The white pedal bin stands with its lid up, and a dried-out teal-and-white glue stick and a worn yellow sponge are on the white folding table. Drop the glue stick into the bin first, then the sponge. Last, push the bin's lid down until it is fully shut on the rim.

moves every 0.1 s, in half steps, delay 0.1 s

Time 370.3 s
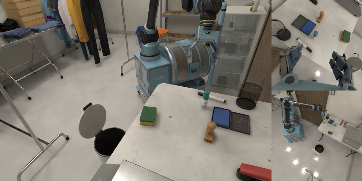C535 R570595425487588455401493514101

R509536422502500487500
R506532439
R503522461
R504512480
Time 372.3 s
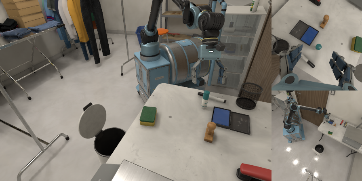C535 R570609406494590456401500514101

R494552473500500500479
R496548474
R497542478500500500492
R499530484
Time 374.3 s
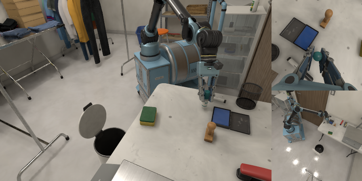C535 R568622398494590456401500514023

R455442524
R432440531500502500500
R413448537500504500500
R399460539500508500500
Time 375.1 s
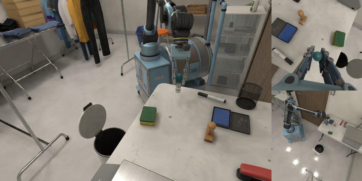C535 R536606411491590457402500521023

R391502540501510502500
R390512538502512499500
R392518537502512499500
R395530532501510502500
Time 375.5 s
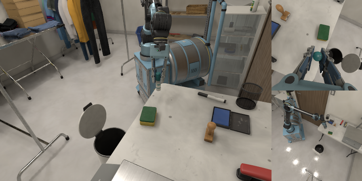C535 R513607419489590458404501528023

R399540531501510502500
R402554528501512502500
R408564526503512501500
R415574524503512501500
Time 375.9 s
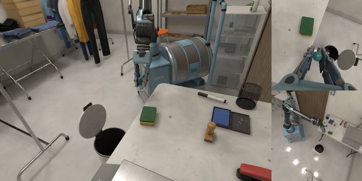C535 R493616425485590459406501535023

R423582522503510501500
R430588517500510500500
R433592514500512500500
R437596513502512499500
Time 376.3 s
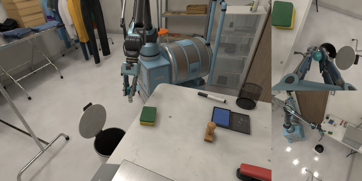C535 R478631428483590460409500541023

R439598513503512501500
R441598512503510501500
R443598511503510501500
R443598511502510499500
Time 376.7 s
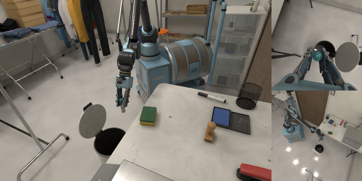C535 R464654431480590462412500548023

R442598509500512500500
R442598509500512500500
R445598511503512501500
R447600510503510501500
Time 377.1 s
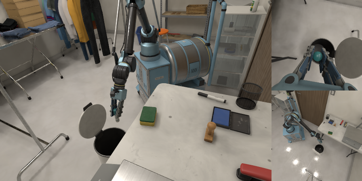C535 R452674433477590464416501555023

R447600510502510499500
R449602510500510500500
R453602510500510500500
R463598507
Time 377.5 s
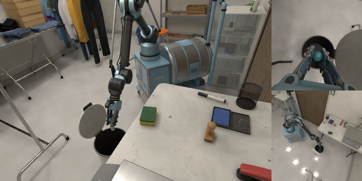C535 R441695435475591466420501561023

R470588505502504499500
R480572504
R489556504
R497536503
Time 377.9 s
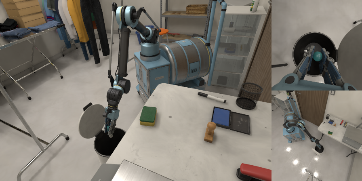C535 R436711436474591467422501563023

R500520500501500502540
hold
hold
hold
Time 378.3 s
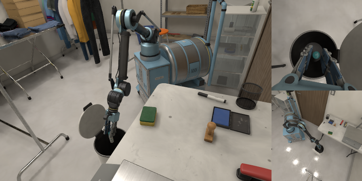C535 R435717436473591467422500563048

hold
hold
hold
hold
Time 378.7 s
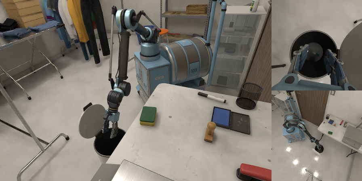C535 R435717436473591467422500563064

hold
hold
R500496500
hold
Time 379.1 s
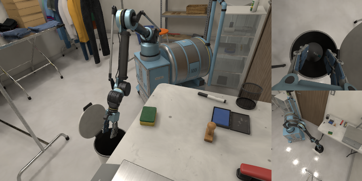C535 R435717436473591467422500563064

hold
hold
R502486499
R503470497
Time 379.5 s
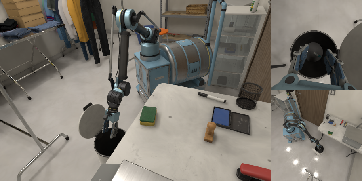C535 R435717436473591467422500563064

R511444495
R517422493500498500500
R528404489500494500500
R533398486498492501500
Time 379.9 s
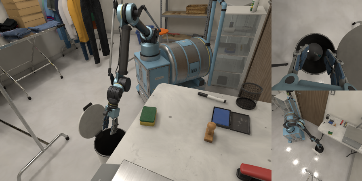C535 R437705435474591467421500562064

R541396483498490501500
R545394482498490501500
R550394478498490501500
R550396478498492501500
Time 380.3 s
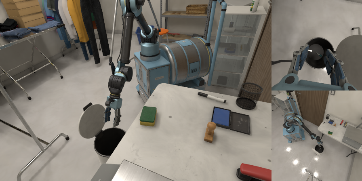C535 R446684432476591465418500557064

R550396478498492501500
R552396480498490501508
R552396480498490501500
R552398478498490501514
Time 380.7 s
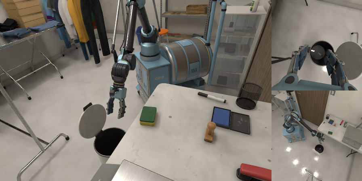C535 R455663428478591464414500551072

R554398477498490501500
R555398475498490501511
R559400473498490501500
R558404472498490501511
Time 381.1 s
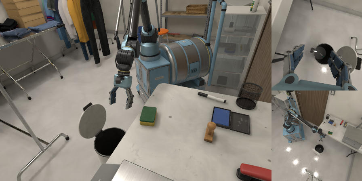C535 R466643423480590462411499546092

R565408465496490501500
R567410460496492501507
R572416457497492499500
R573424452497490499500
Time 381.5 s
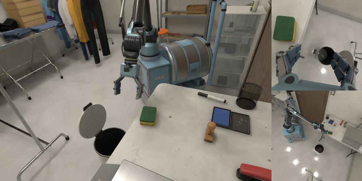C535 R479625416482590460408499540108

R578436442498490501500
R581448437498490501500
R578466434498492501500
R570482436
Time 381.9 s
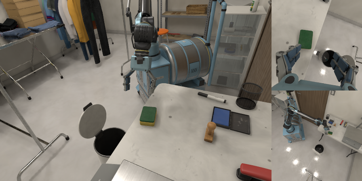C535 R494613405485590459406500534108

R556500445498496501500
R540512459
R521514475
R512510486
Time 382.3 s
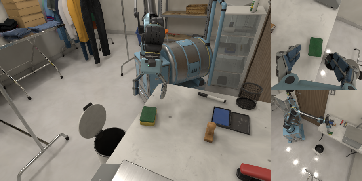C535 R504613395485590458405499532108

hold
R504500499
hold
hold
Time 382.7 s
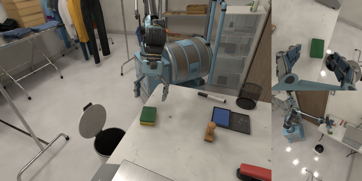C535 R505614394485589458405500532108

R499510496
R495522491
R493540483
R492548480
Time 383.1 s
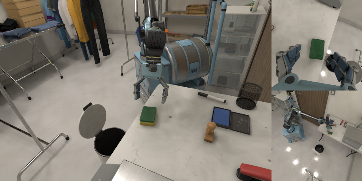C535 R504617392485589458405500532108

R493554477
R494548479
R496538480
R496528487
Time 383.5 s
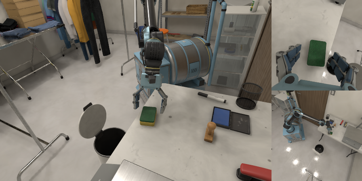C535 R502628388485589458405500532108

R500516492
R499508496
hold
hold
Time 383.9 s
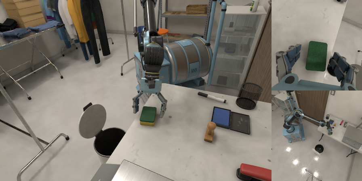C535 R502631386485589458405500532108

R503496501500500500460
R503498501500500500460
R503498501500500500460
R502498499500500500460
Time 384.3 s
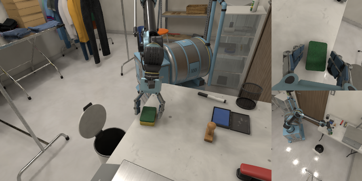C535 R501631386486589458405500532080

R502498499500500500469
hold
hold
hold
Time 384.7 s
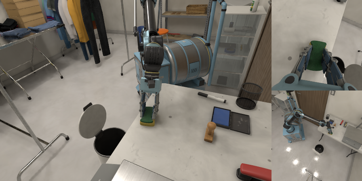C535 R502631386486589458405500532040

hold
hold
R501488502
R494472508
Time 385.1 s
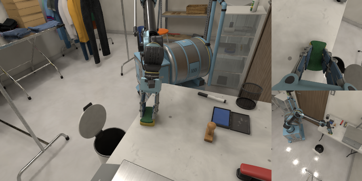C535 R502631386486589458405500532040

R478454524
R459446538500502500500
R435452554500504500500
R419472565500506500500
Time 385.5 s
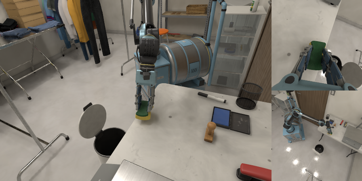C535 R496622391485590458405500533039

R409500570500508500500
R410524568500510500500
R416550561502510499500
R425568557502510499500
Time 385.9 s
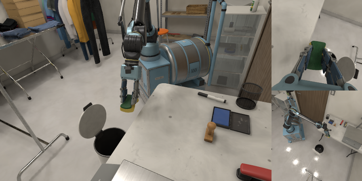C535 R477623405483589458407501538039

R433584548503510501500
R438592544503512501500
R445598540503512501500
R449600537502510499500
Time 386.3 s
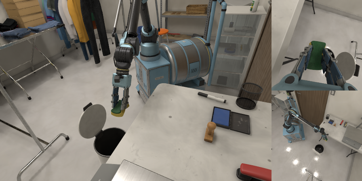C535 R464641415481590460410500545039

R452602534502510499500
R454602533502510499500
R456604533503510501500
R456606533503510501500
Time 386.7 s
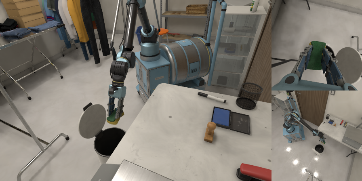C535 R454662421479590462414501550039

R459606531502510499500
R459606531502510499500
R459606529502510499500
R461606529502510499500
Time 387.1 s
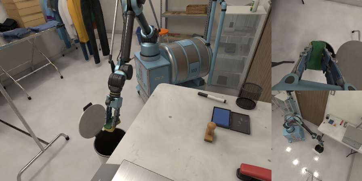C535 R445684428476590464417500556039

R463608528502510499500
R466608525502510499500
R472604519502508499500
R478594515502506499500
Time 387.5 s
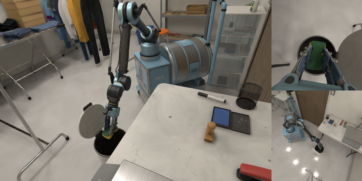C535 R437706433474590466421501562039

R486576510
R494560506
R499536503
R501520502503500501540
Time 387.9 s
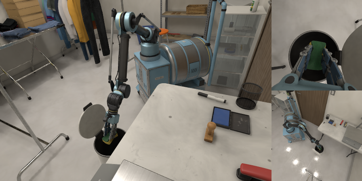C535 R435720435474591467422501563039

R501504502503500501540
R500500500500500500540
R500496500500500500538
hold
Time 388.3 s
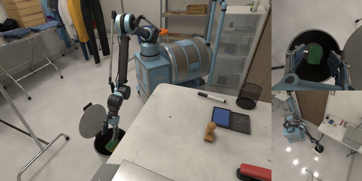C535 R435723435474591467422500563091

R502496499500500500500
hold
hold
hold
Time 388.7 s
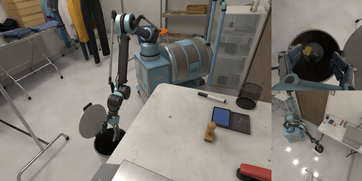C535 R435723435474591467422500563104

R501486502500500500493
R501468502500502500474
R499442504499504498500
R495422506499506496462
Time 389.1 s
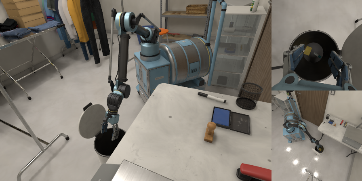C535 R434719435474591468423500564081

R490402509496510493500
R485392511495514491463
R479386515493514492500
R474386518493514492465
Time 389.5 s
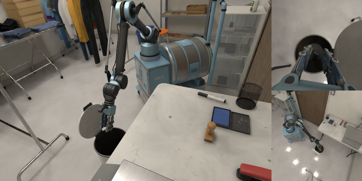C535 R432700437476592468428506569032

R471388521493514492500
R468390525495516491482
R463392528495516491500
R458396532493516492500
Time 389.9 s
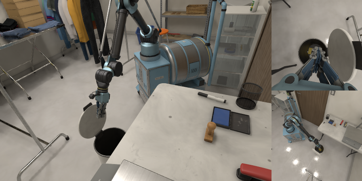C535 R426678441478592467436512576000

R449402537493514492500
R442410541493514492500
R429426549494516494500
R421446556494516494500
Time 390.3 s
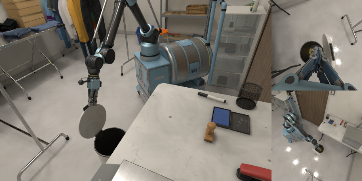C535 R415659449481592465445519581000

R412478561493516492500
R412510561493514492500
R422544553494514494500
R438568542494514494500
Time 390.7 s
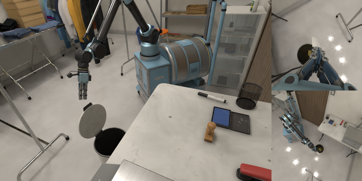C535 R398657461483591463455526585000

R465584523496510495500
R492584507497506499500
R523562487500504500500
R541538477
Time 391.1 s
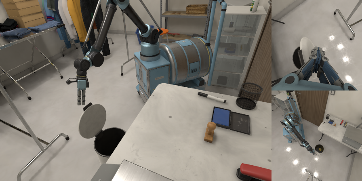C535 R391671465483591461461530587000

R556514466
R560506463
R565502459
R568504456
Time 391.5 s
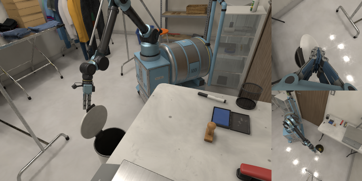C535 R402677458482591462462530588000

R575508452
R578518449
R582534447
R582548447
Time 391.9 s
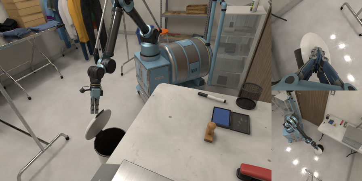C535 R417680448482591462462530588000

R581562450
R575574452
R564584457
R556590464
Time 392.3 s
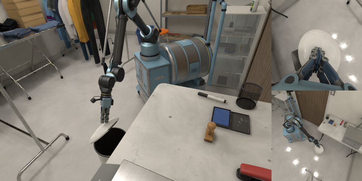C535 R433693438482591462462530588000

R547596471
R542598474
R531588480
R523570487
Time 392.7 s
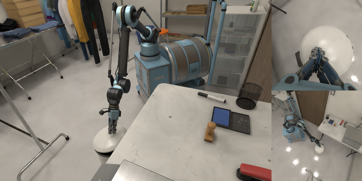C535 R442713432482591461462530587000

R512548492
R507530496
R504514499
R504506499
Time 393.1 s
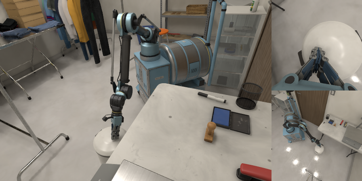C535 R444722431483591461462530587000

hold
hold
hold
R503492501
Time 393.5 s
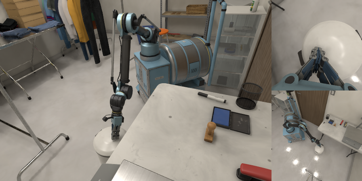C535 R445723431483591462462530588000

R503476503500500500514
R504448507
R505424511500500500540
R508406519500500500540
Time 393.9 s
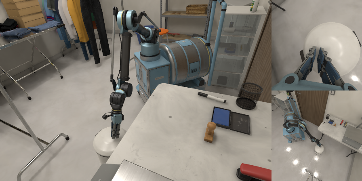C535 R445716432483591462462530588021

R511400522500500500540
R511400522498500501540
R510410520498500501540
R509426516500500500532
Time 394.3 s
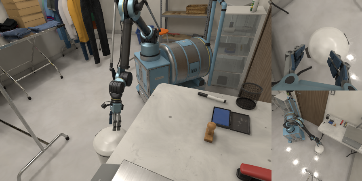C535 R447697436483591462462530587100

R509444514
R505464509
R502480506
hold
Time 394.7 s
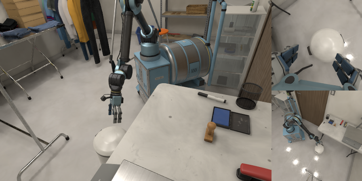C535 R448687438483591462462530588119

R502496499
hold
hold
hold
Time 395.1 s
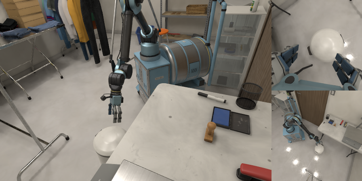C535 R448687438483591462462530588119

hold
hold
hold
hold
